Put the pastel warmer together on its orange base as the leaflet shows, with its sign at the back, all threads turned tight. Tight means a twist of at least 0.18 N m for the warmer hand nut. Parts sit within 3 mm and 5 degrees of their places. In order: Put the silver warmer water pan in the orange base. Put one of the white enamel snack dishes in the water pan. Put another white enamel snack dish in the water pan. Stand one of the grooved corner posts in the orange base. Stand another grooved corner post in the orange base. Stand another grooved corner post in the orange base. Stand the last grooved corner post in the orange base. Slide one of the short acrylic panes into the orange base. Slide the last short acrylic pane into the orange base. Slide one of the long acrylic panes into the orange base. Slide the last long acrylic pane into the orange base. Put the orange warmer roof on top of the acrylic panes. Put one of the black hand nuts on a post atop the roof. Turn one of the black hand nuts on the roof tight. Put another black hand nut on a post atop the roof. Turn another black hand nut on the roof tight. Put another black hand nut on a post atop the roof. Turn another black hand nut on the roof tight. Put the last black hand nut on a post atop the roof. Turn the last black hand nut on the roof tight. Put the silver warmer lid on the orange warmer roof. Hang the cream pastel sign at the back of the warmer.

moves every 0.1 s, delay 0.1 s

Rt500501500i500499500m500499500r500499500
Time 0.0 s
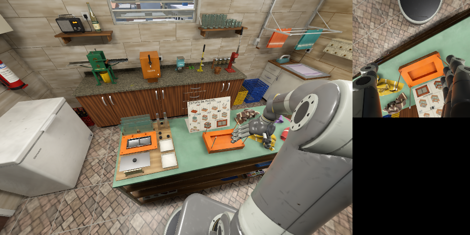C546 R605648343500600500406500534152t500408676i530590678m500590678r470590678e556530272

R499496501t500509500i500491500m500491500r500491500
R497491504t500512500i500488500m500488500r500488500
R494496511t500511499i500489499m500489499r500489499
R490508518t500508499i500490499m500490499r500490499
R487516523t500507500i500489500m500489500r500489500
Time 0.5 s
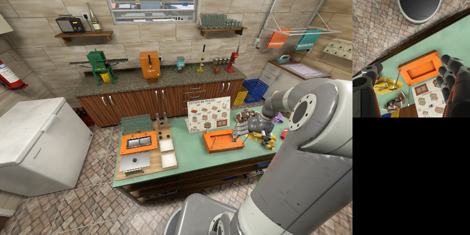C546 R603647347500600500406500534132t500421676i530576678m500576678r470576678e556531275

R486518525t500507500i500488500m500488500r500488500
R486518524t500507500i500488500m500488500r500488500
R486518524t500507500i500488500m500488500r500488500
R486518524t500508499i500488500m500488500r500488500
R486518524t500508499i500488500m500488500r500488500
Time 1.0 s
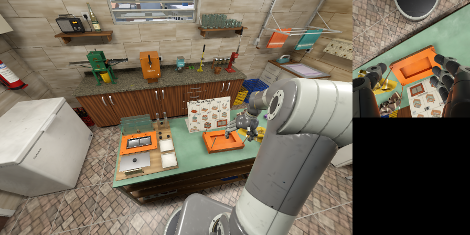C546 R595658361500600499406500534105t500430676i530558678m500558678r470558678e555536287

R488516522t500509499i500488500m500488500r500488500
R490513517t500510500i500488500m500488500r500488500
R494508511t500511500i500488500m500488500r500488500
R497503504t500511500i500488500m500488500r500488500
Rt500511500i500488500m500488500r500488500
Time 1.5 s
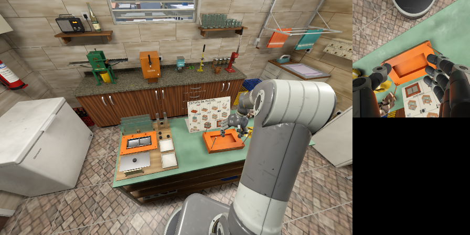C546 R590664369500600500406500534074t500444676i530541678m500541678r470541678e555540294

Rt500512500i500488500m500488500r500488500
Rt500512500i500488500m500488500r500488500
Rt500512500i500488500m500488500r500488500
R501498500t500512500i500495500m500495500r500495500
R501492500t500512500i500495500m500495500r500495500e498493501
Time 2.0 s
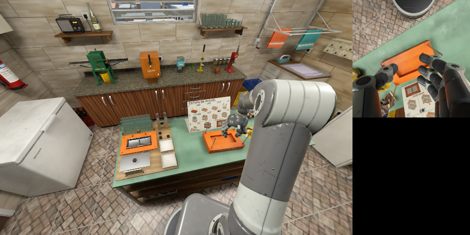C546 R590663369500600500406500534041t500460676i530524678m500524678r470524678e555540294

R500487500t500512500i500496500m500496500r500496500e498487501
R499489500t500512500e500488501
Rt500505500i500499500m500499500r500499500
Rt500507498i500495499m500495499r500495499
Rt500504500i500499500m500499500r500499500
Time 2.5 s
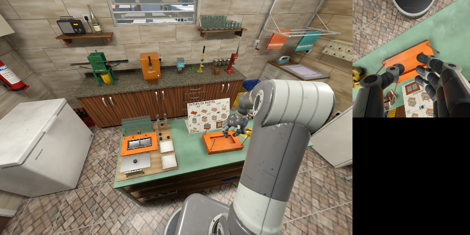C546 R590664369500600500406500534025t500472676i530520678m500520678r470520678e555540294

Rt500506498i500497499m500497499r500497499
Rt500512496i500495498m500495498r500495498
R501499500t500501500i500501500m500501500r500501500 B500500501
Rt500504500i500499500m500499500r500499500 B499500505
Rt500496502i500504501m500504501r500504501 B499500514
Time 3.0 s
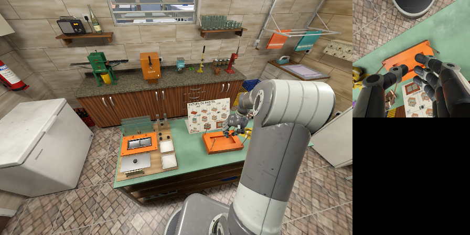C546 R590663369500600500406500534014t500480674i530517677m500517677r470517677e555540294

Rt500497502i500503501m500503501r500503501 B498500524
R498500500 B497500533
R498500500 B496500542
B495500550
B494500557
